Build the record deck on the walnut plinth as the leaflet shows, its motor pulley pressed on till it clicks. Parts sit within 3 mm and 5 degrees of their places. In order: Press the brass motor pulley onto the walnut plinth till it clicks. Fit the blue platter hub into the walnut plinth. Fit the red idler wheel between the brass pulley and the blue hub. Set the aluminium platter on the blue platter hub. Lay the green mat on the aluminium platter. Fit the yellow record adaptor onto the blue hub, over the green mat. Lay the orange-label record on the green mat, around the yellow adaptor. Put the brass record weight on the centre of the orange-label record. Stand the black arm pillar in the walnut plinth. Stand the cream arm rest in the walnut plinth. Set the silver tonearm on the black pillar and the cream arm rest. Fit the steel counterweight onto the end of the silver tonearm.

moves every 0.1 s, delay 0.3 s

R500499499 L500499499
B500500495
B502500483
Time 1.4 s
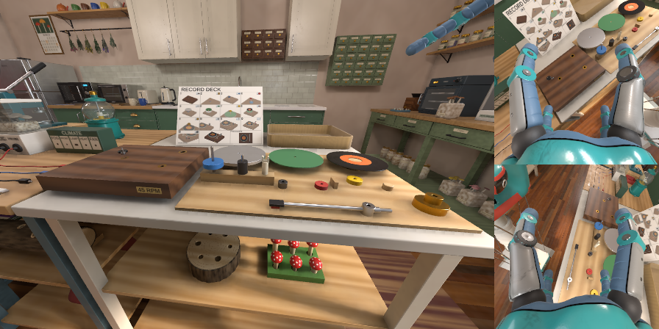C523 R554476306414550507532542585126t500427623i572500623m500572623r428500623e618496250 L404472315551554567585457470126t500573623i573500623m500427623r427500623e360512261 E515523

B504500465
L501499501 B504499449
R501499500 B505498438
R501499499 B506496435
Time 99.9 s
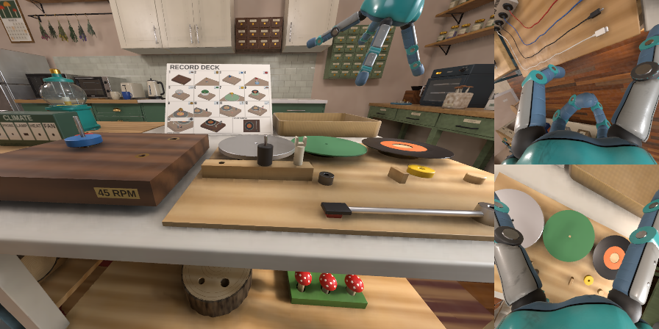C523 R555487347493585552591527468126t500399603i600500605m500600605r400500605e618471290 L348487283465587534591524533069t500594610i539500625m500512592r460500625e350483208 E492523

R492502502498493501500t500499497i502500497m500502497r498500497 L529502532501507496500e501477520
R491503501498491502500t500495496i508500493m500508493r492500493 L532503533502507497500m500490498e502489530
R490504501498489502500t500493494i514500486m500514486r486500486 L535503535503507498500e502505537
R488504502498488502500t500500499i505500495m500505495r495500495 L538503535504508498500e504518543
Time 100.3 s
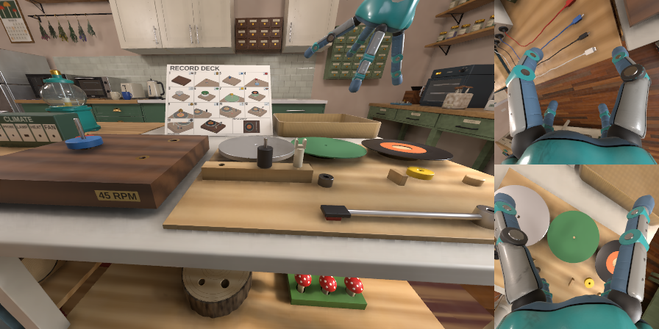C523 R552489348487586549593528476126t500407610i590500614m500590614r410500614e618472290 L358490294471589534594520526116t500568623i567500624m500439625r433500623e350471212 E492523

R486504502499486501500t500502500i496500502m500497501r503500501 L541503533505508499500
R484505502500485501500t500504502i495500503m500496502r504500502 L543503531506508499500
R484507503501484501500t500503503i499500500m500499500 L545503528505508499500
R484507503501484501500t500504503i502500497m500502497r498500497 L547504525504508498500
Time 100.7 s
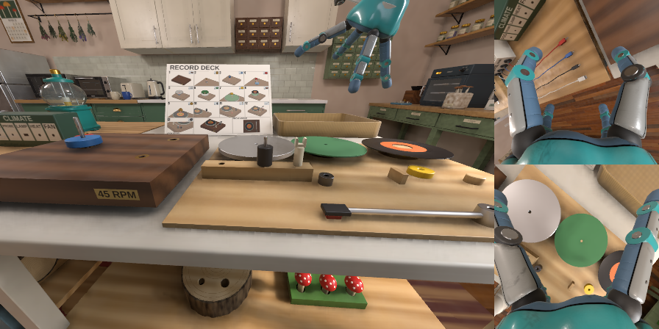C523 R546491349476587542595529494126t500405608i595500610m500594610r406500610e616474291 L376491311479588542598516516123t500568623i567500624m500432623r433500623e352473233 E492523

R484507502501484502500i503500496m500503496r497500496 L548504521503508497500
R484506502502485502500i506500494m500506494r494500494 L549504517501508497500e517505533
R484506501502485503500t500512507i499500501m500499501r501500501 L551503514501508497500e518500531
R486506502501485505500t500501501i511500490m500511490r489500490 L551503511501508497500e520502530
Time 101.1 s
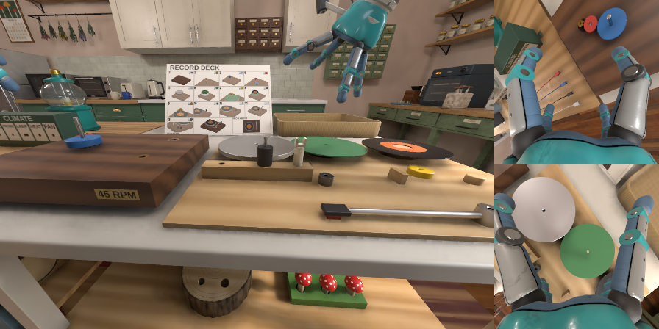C523 R538495350465586536593531517126t500409611i590500614m500590614r410500614e613478294 L397494322487586549599512505123t500568623i567500624m500432623r433500623e359479250 E492523

R486506502501485506500t500498499i502500497m500502497r498500497 L551504510501508497500
R487506502501486507500i499500499m500499499r501500499 L551504511501508496500
R487505501500487508500t500501501i498500501m500497501r502500501 L552504511501508496500
R488505501500487509500t500516508i484500510m500484510r516500510 L551504511501507496500
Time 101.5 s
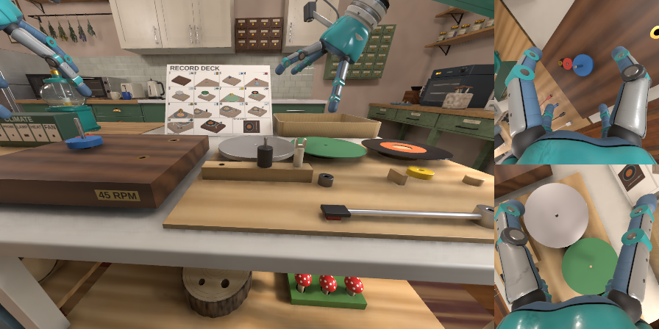C523 R532498351453584529586535536126t500414614i594500610m500595610r405500610e610482295 L417496327495586551599509494123t500568623i567500624m500432623r433500623e366480260 E492523

R489505501500487510500t500499499i498500500m500499500r502500500 L551504512500508495500
R490505500500488510500m500501499r500500499 L550504513497509493500
R489504500500489511500 L550504513495510491500
R490504500501490511500 L550504514494510489500e533510519
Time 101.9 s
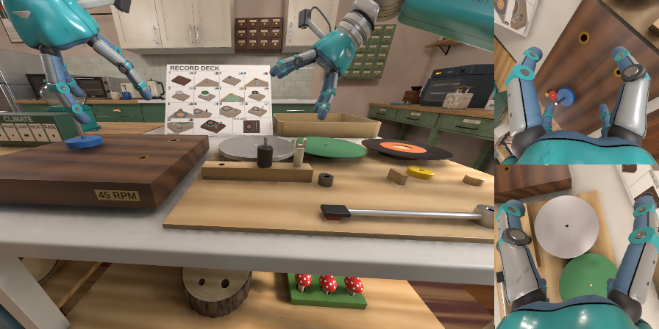C523 R525501352436575516569547555126t500419617i585500616m500585616r415500616e607489295 L443499333508586551598501481123t500568623i567500624m500432623r433500623e382483275 E492523

R491505501501491510500i502500499 L550506515493511487500e535512517
R492504501501492508500 L548507516493511486500e533513513
R493503500501493507500 L547508516494510486500
R495502499501495507500 L542510514495509486500
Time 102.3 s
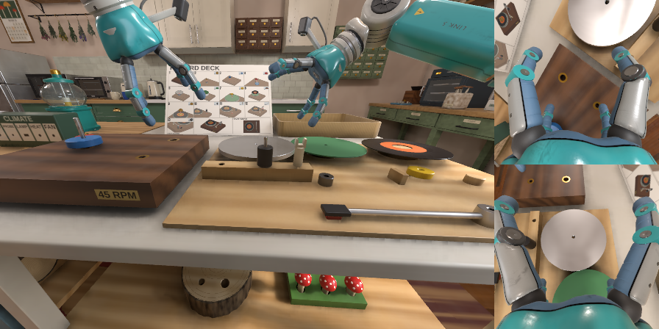C523 R521504352423564506552556565126t500410611i589500612m500590612r411500612e604496296 L466502340529587539593483467123t500568623i567500624m500432623r433500623e396487284 E492523

R495502499501496506500 L535511512496508488500
R496501499501497504500 L525510509498506491500
R496500499501497503500 L518507506499504493500
R498500499501498502500 L511504503499503496500
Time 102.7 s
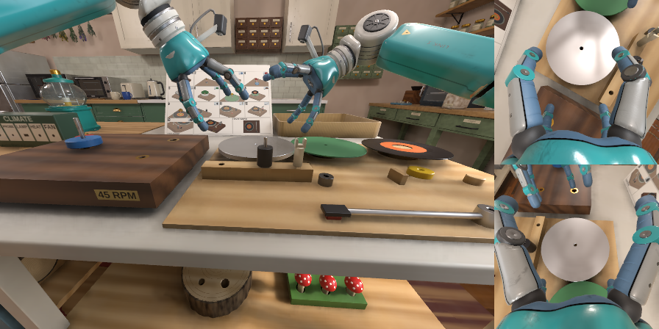C523 R518505352417556500541559569126t500410611i590500612m500590612r410500612e601499296 L483506345549583527583464458123t500568623i567500624m500432623r433500623e407491287 E492523

R500499499
hold
hold
R500500499 L499500499
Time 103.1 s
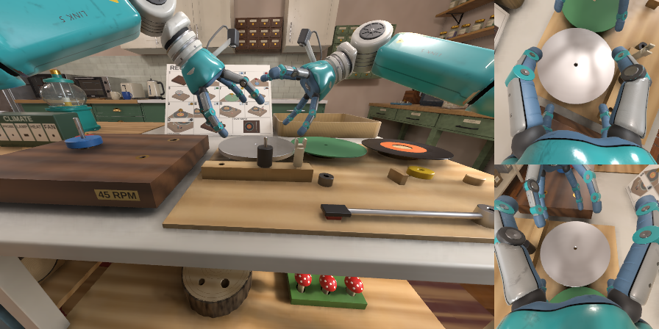C523 R517506352415553498536560572126t500410611i590500612m500590612r410500612e600501296 L490510348557579522577457454123t500568623i567500624m500432623r433500623e414493287 E492523

R502506498 L497506499500499500500
R504513496 L494513498
R503518496500501500500 L496518498
R501520498 L499520499
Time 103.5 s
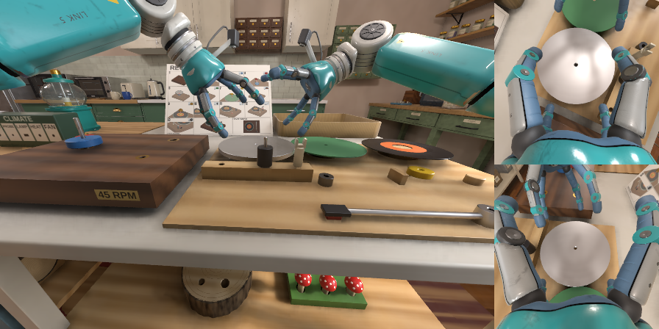C523 R517507352415553498536560572126t500410611i590500612m500590612r410500612e600502295 L490511348557579522578457454123t500568623i567500624m500432623r433500623e413494287 E492523

R499519499 L502519500501500499500
R497517500 L503517500
R495513499 L505513501500500500500
R494509499 L505509501
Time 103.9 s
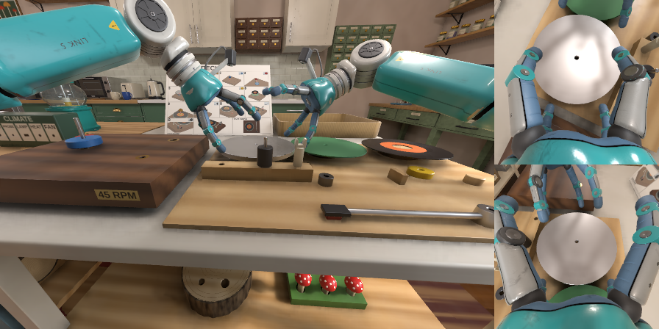C523 R517516351415553499536560571126t500410611i590500612m500590612r410500612e601506293 L489520348557579523578457455123t500568623i567500624m500432623r433500623e412499285 E492523

R497504499 L504504500
hold
R500499499
hold
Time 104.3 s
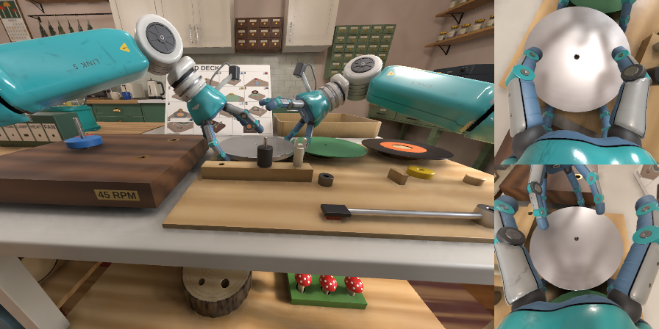C523 R515521351415553498536560571126t500410611i590500612m500590612r410500612e599508292 L490524348557579523578457455123t500568623i567500624m500432623r433500623e413501285 E492523

R499499499 L500498500
R496498499 L503498501
R493498499500499500500 L506499502
R490498499 L509499503
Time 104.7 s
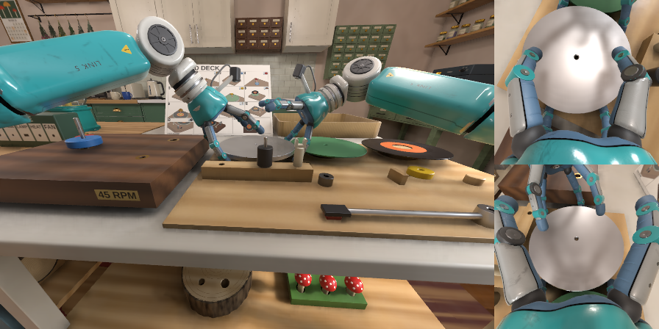C523 R515521351415553498536560571126t500410611i590500612m500590612r410500612e599509292 L491525348557579523578457455123t500568623i567500624m500432623r433500623e413501285 E492523

R489498498 L511498503
R492498498 L509497502
R493497498m500497502 L507496500m500505501r506500502
R494496497m500496503 L505495500m500508502r508500503
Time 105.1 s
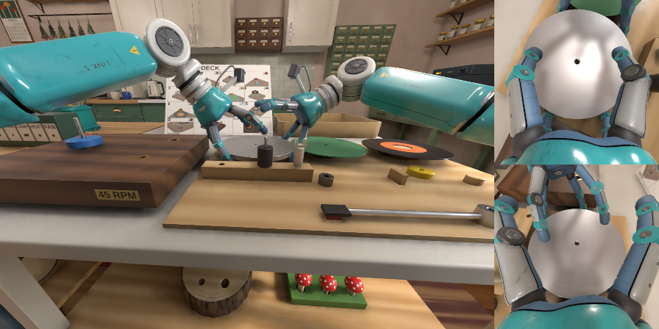C523 R512521351416554498536560572126t500410611i590500612m500592610r409500611e598509293 L493525349557579523578457455126t500568623i567500624m500429622r429500622e416501286 E492523

R495495497m500495503 L505494499m500511503r509500503
R496490497m500493504 L505489499m500512505r511500504
R495485497r503500502 L504484498m500514504r512500504
R494478496m500492505 L503478498m500515505r513500504
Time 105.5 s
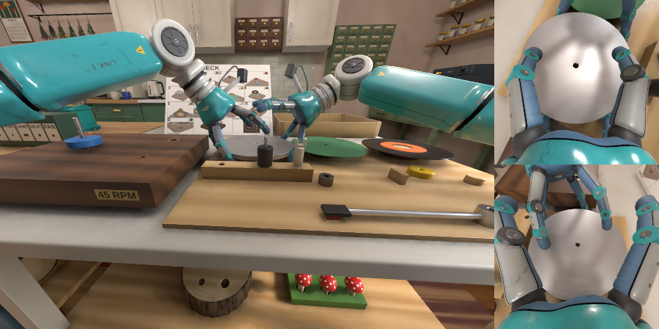C523 R512521351416554498537559571126t500410611i590500612m500594609r408500611e597508293 L494525350557579523578457455126t500568623i567500624m500425620r426500621e417500286 E492523

R493473495500500502500m500492504 L503473499500501499500m500516505r514500504e504490504
R490466495500501502500m500491505 L500467499501503499500m500517505
R485462493500501502500r504500502 L494463498501504499500m500518505r515500505
R473461491500502502500m500491505r504500503 L483461496501504499500m500519505r516500505
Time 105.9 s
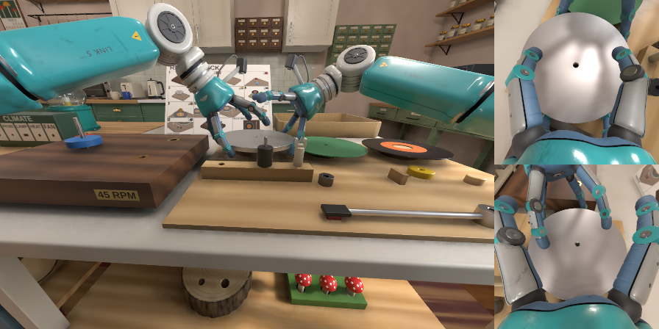C523 R511515352416554499537559571126t500410611i590500612m500593610r408500611e597506294 L494519350556579523578457455126t500568623i567500624m500426621r427500621e417497287 E492523

R463464488500502502500 L473464494501504499500m500520506r517500505
R453473486500502502500m500491505 L464473493501504499500m500520506r517500505
R447482486500503502500m500490505r505500503 L458482492500505499500m500521506r518500505
R445489485500503502500 L456490491500505498500m500522505r519500505
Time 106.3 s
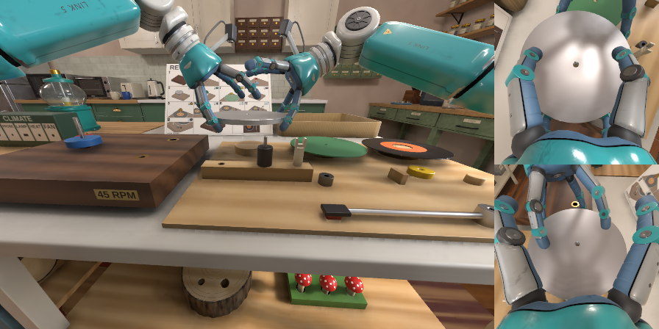C523 R503500350416554503541559569126t500410611i590500612m500592610r408500611e594498299 L485504349557580520576457451126t500568623i567500624m500428621r428500622e412489288 E492523

R444493484500502503500m500490505r506500503e464500508 L455494491501505498500m500522505r520500505e472507487
R444495484500502503500m500490505r505500503e461501506 L455496490501505499500m500523505r521500505
R444495484500503502500r505500503 L456496491501505499500m500524505
R444494484500503502500 L456496491501505498500m500524505r522500505
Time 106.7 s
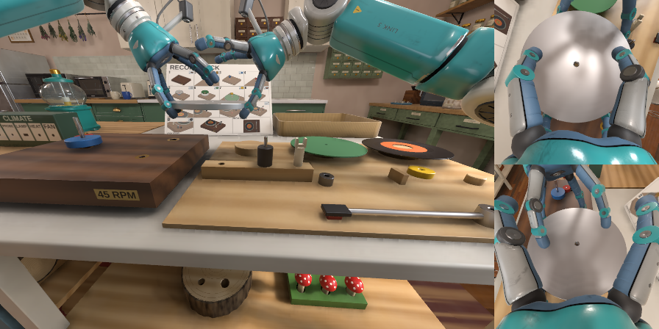C523 R482496346417555508545559567126t500410611i590500612m500591611r409500611e582495304 L464500346558579516573457447126t500568623i567500624m500428622r428500622e398490283 E492523

R443495484500502503500m500490505 L456496491500505498500m500525505
R443495484500502503500 L456496491500505499500m500525505r523500505
R444495484500503503500 L457496491501505499500m500525505
R444495484500503503500 L458497491501505498500m500525505r523500505
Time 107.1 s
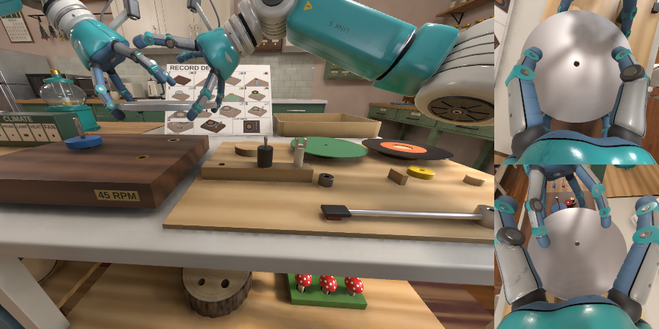C523 R460496342417555513549559564126t500410611i590500612m500591611r410500611e566493306 L442500343559579513570457443126t500568623i567500624m500429622r429500622e386490277 E492523

R445495484500502503500 L459497492501505498500
R449495485500502503500 L464498493501505499500m500521505
R455496486500502503500m500489506 L470498493501505499500r519500504e493498494
R462496487500501503500 L476498494500504499500m500520505r518500504
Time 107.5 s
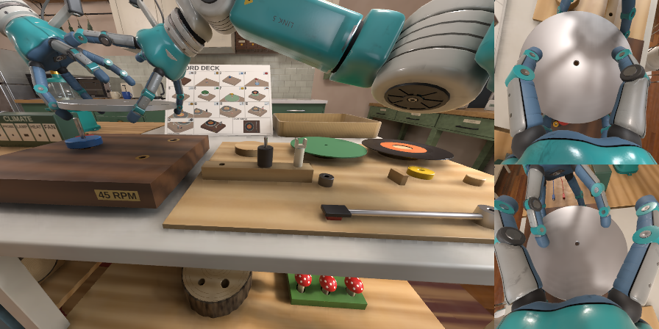C523 R439497338418555518553559561126t500410611i590500612m500591611r410500611e548489305 L420500340560579509566457439121t500568623i567500624m500434623r434500623e377488271 E492523

R468497488501500503500 L482499495500503499500
R475498490501500503500 L490500497m500520504e495495496
R481499492r505500503 L496501497501502498500r517500504e495496496
R487497493 L502499498
